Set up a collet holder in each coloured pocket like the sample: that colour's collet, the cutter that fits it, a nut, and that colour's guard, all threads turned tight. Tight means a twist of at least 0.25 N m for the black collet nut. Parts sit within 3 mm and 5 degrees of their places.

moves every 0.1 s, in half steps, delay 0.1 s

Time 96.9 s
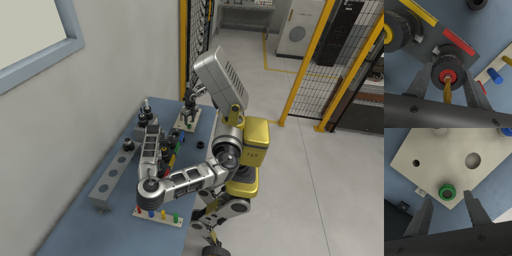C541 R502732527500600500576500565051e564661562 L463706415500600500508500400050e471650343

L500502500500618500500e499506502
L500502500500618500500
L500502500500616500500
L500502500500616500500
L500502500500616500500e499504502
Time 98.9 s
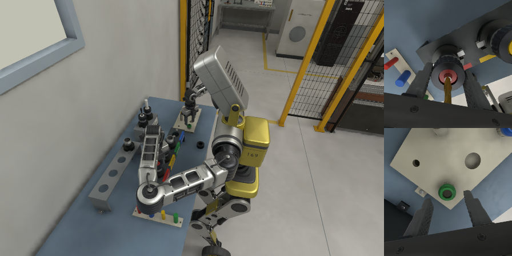C541 R502732527500600500576500565051e564661562 L464706415500600500584500554050e470657343

hold
L499502502500502500500
hold
L499504502500500500511
hold
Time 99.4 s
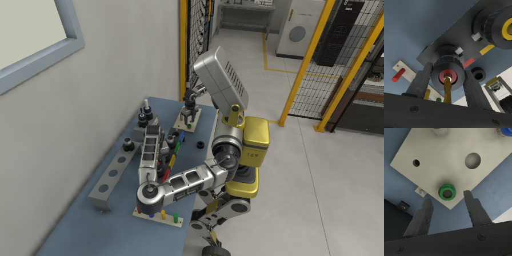C541 R502732527500600500576500565051e564661562 L464706415500600500592500539050e470656343

hold
hold
L501498498500494500500
L500498500500474500500
L500500500500450500500
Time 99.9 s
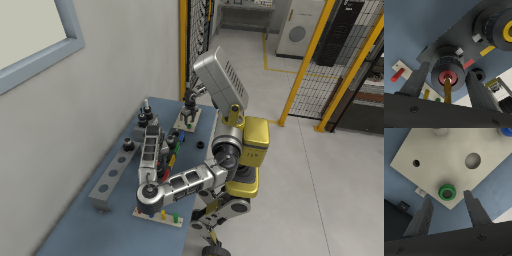C541 R502732527500600500576500565051e564661562 L463706415500600500591500542061e470657343

L500500500500420500500
L500500500500398500500
L500500500500386500500e501492498
L500500500500384500500
L500500500500384500500
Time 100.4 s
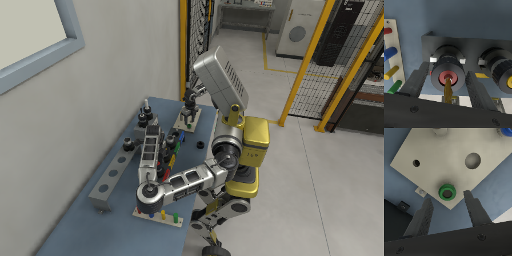C541 R502732527500600500576500565051e564661562 L463706415500600500529500596061e470656343

L500500500500386500500
L500500500500386500500e501492498
L500500500500384500500
L500500500500384500500
L500500500500384500500
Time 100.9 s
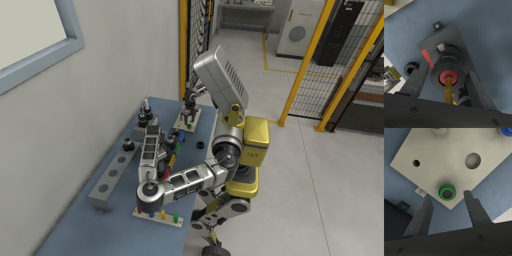C541 R502732527500600500576500565051e564660562 L464706415500600500439500579061e470654343

L500498500500384500500e502490497
L500498500500386500500
L500500500500386500500
L500500500500384500500
L500500500500384500500e502488501
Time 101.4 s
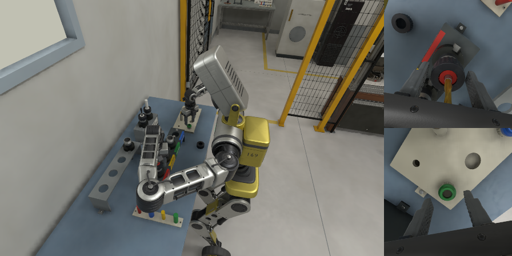C541 R502732527500600500576500565051e564661562 L463706415500600500403500475061e470653343

L500500500500384500500
L500500500500384500500
L500500500500386500500
L500500500500386500500
L500500500500388500500e502488501
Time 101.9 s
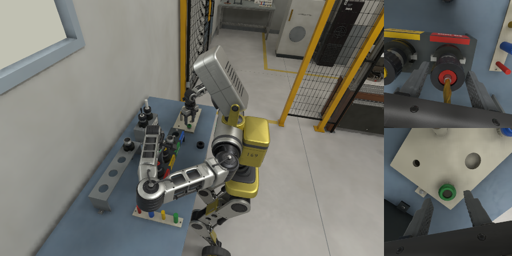C541 R502732527500600500576500565051e564661562 L463706415500600500474500403061e471651343

L500500500500406500500
L500498500500432500478
L500500500498462499500
hold
hold
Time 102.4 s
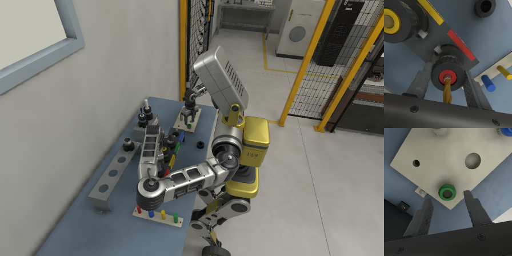C541 R502732527500600500576500565051e564661562 L463706415500600500537500407049e471649343

L500500500500504500500
L500500500500526500500
L500500500500552500500
L500500500500582500500
L500500500500606500500
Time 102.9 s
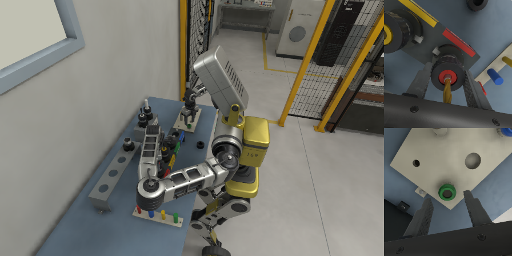C541 R502732527500600500576500565051e564661562 L463706415500600500511500401049e471650343

L500500500500618500500e499504502
L500500500500620500500
L500500500500620500500
L500500500500620500500
L500500500500620500500e499502502
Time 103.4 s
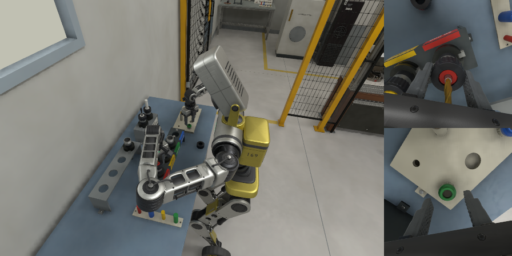C541 R502732527500600500576500565051e564661562 L464706415500600500418500443049e471652343

L500500500500620500500
L500500500500620500500
L500500500500618500500
L500500500500618500500
L500500500500620500500e500502500
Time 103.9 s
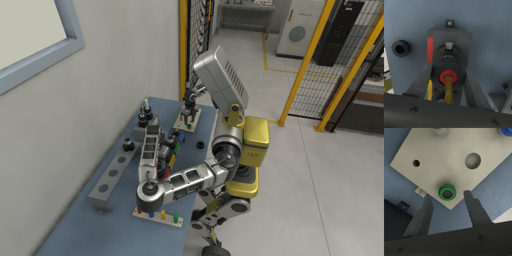C541 R502732527500600500576500565051e564661562 L464706415500600500411500546049e470654343

L500500500500620500500
L500500500500620500500
L500500500500620500500
L500500500500620500500e500502500
L500500500500620500500
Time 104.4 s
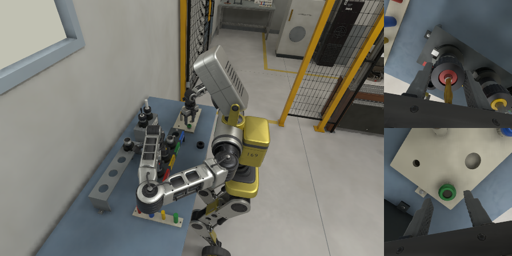C541 R502732527500600500576500565051e564660562 L464706415500600500490500600049e470656343

L500500500500620500500
L500500500500620500500
L500500500500616500500
L500500500500596500500e501496498
L500500500500570500500
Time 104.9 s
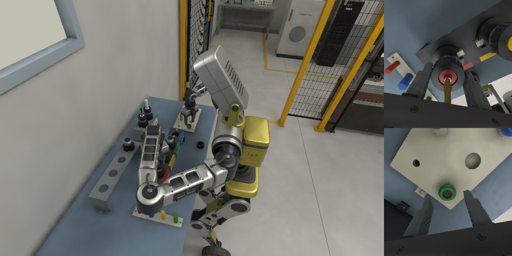C541 R502732527500600500576500565051e564660562 L464706415500600500588500547049e470657343

L500500500500538500500
hold
hold
hold
L500500500500500500511
hold
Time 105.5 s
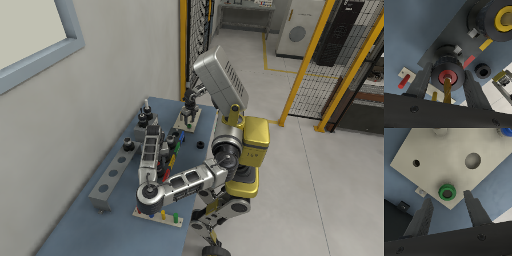C541 R502732527500600500576500565051e564661562 L464706415500600500597500525049e470657343

hold
hold
L500500500500486500500
L500500500500462500500
L500500500500434500500
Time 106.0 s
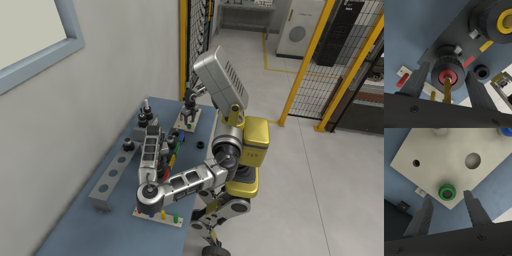C541 R502732527500600500576500565051e564661562 L464706415500600500595500532060e470657343

L500500500500404500500
L500500500500388500500
L500500500500382500500
L500500500500380500500e501490498
L500500500500380500500
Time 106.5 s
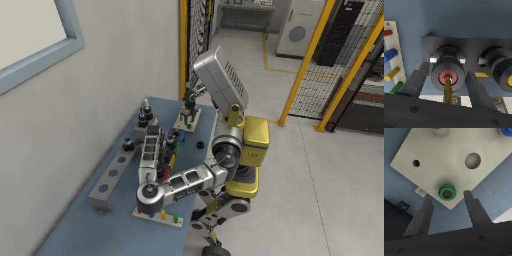C541 R502732527500600500576500565051e564661562 L464706415500600500542500591060e470657343

L500500500500380500500
L500500500501380498500
L500500500500380500500e501492498
L500500500500382500500
L499500502502382501500
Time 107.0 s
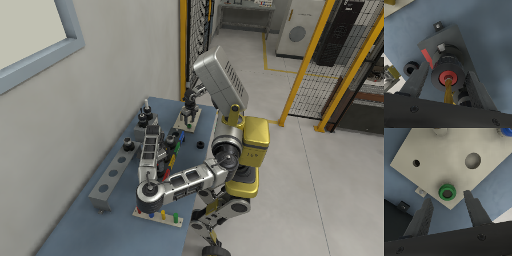C541 R502732527500600500576500565051e564661562 L463706415500600500429500571060e470655343

L500500500502380501500
L500500500500380500500e501488503
L500500500500380500500
L500500500500380500500
L500500500500380500500
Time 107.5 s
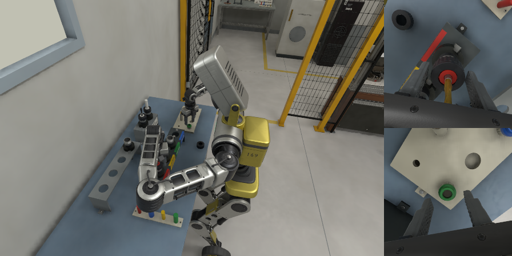C541 R502732527500600500576500565051e564661562 L463706415500600500405500470060e471653343

L500500500500382500500
L500500500500382500500e502486501
L500500500500380500500
L500498500500380500500
L500500500500394500500
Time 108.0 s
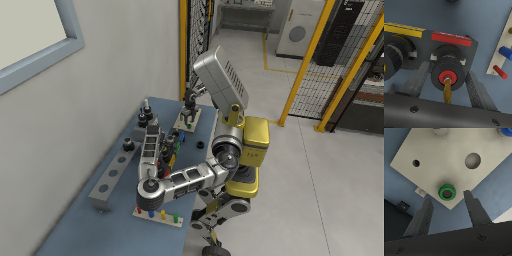C541 R502732527500600500576500565051e564661562 L463706415500600500483500401060e471651343

L500500500500416500500
L500500500500446500478
L500500500500476500500
hold
hold
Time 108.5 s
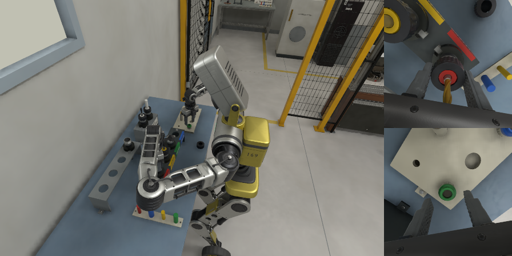C541 R502732527500600500576500565051e564661562 L463706415500600500536500407050e471650343

L500500500500514500500
L500500500500538500500
L500500500500568500500
L500500500500596500500e500500500
L500500500500612500500
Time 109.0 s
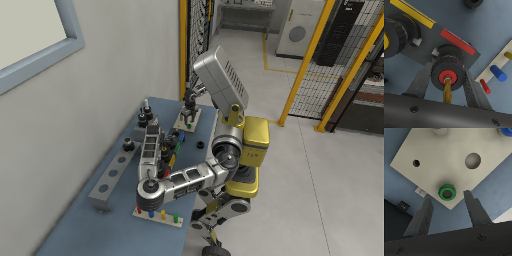C541 R502732527500600500576500565051e564661562 L463706415500600500510500401050e471651343

L500500500500618500500
L500500500500620500500
L500500500500620500500
L500500500500620500500e500502500
L500500500500620500500
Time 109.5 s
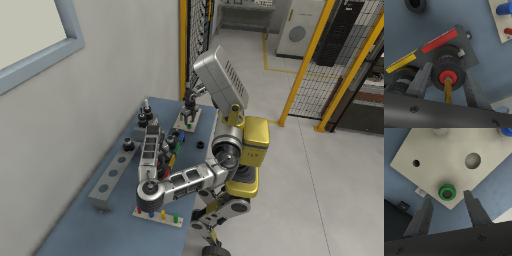C541 R502732527500600500576500565051e564660562 L463706415500600500412500452050e470653343

L500500500500620500500
L500500500500620500500
L500500500500620500500e500500500
L498500499500620500500
L498500499500618500500
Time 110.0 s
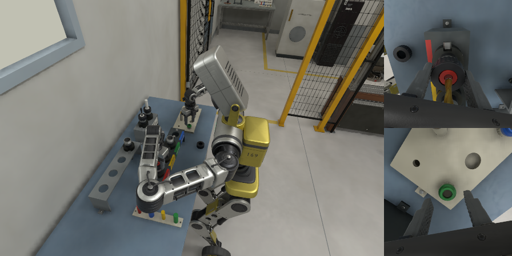C541 R502732527500600500576500565051e564661562 L464706415500600500412500547050e470654343

L498500499500618500500
L498500499500620500500
L498500499500620500500
L498500499500620500500e500500500
L498500499500620500500
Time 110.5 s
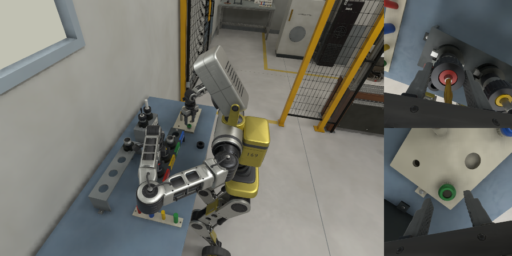C541 R502732527500600500576500565051e564661562 L464706415500600500512500599050e470656343

L500500500500620500500
L500500500500620500500
L500500500500606500500
L500500500500584500500e501496498
L500500500500554500500
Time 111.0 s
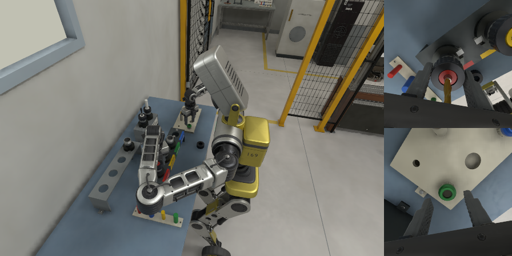C541 R502732527500600500576500565051e564660562 L464707415500600500591500541050e470657343

L500500500500524500500
hold
hold
L500500500500500500510
hold
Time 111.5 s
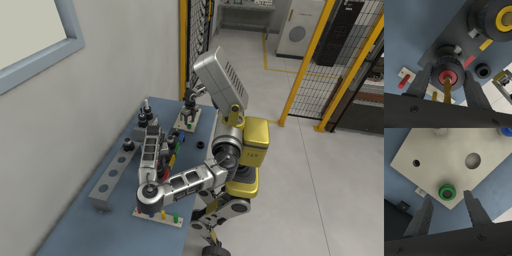C541 R502732527500600500576500565051e564661562 L464707415500600500597500525050e470657343

hold
hold
L500500500500496500500
L500500500500476500500
L500500500500450500500
L500500500500418500500
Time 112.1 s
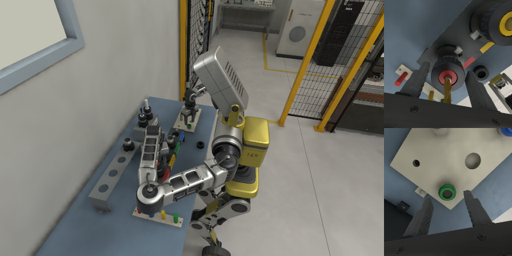C541 R502732527500600500576500565051e564661562 L464707415500600500593500536060e470657343

L500500500500394500500
L500500500500382500500
L500500500500380500500e501492498
L500500500500380500500
L500500500500380500500
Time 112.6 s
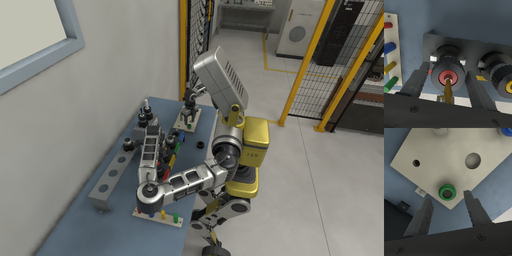C541 R502732527500600500576500565051e564661562 L464707415500600500521500598060e470656343

L500500500500380500500
L500500500500380500500e501492498
L500500500500382500500
L500500500500382500500
L500500500500380500500
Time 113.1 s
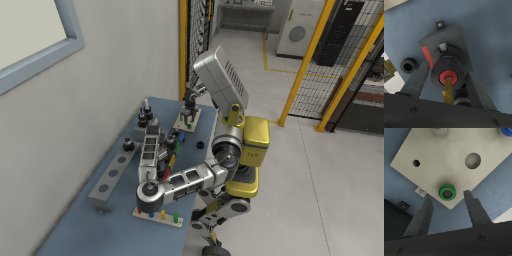C541 R502732527500600500576500565051e564660562 L464707415500600500423500563060e470654343

L500500500500380500500e502488501
L500500500499380502500
L500500500499380502500
L500500500500382500500
L500500500502382501500
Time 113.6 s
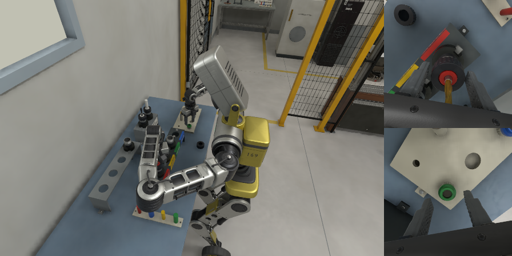C541 R502732527500600500576500565051e564661562 L464707415500600500409500460060e470653343

L500500500500380500500e502490497
L500500500500380500500
L499500502500380500500
L500500500500384500500
L500500500500404500500
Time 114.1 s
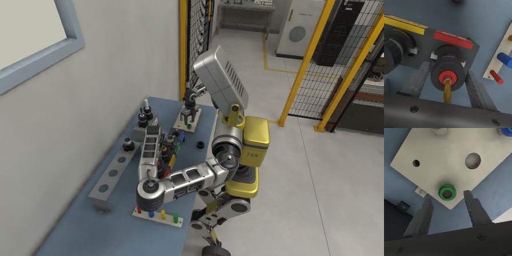C541 R502732527500600500576500565051e564661562 L463707415500600500494500400060e471651343

L500500500500432500478
L500500500500464500500e501492503
L500500500500486500500
hold
L500500500500504500500
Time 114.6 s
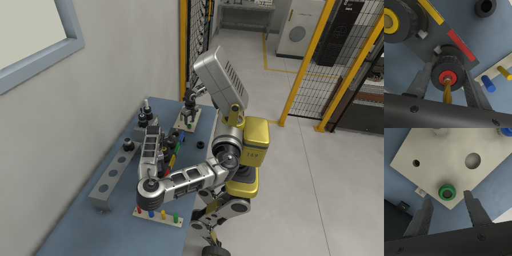C541 R502732527500600500576500565051e564661562 L463707415500600500536500407050e471650343

L500500500500526500500
L500500500500552500500
L500500500500582500500
L500500500500606500500
L500500500500616500500e500500500
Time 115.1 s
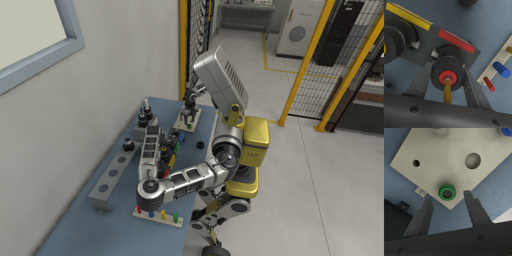C541 R502732527500600500576500565051e564661562 L463707415500600500491500400050e471651343

L500500500500618500500
L500500500500620500500
L500500500500620500500
L500500500500620500500
L500500500500618500500
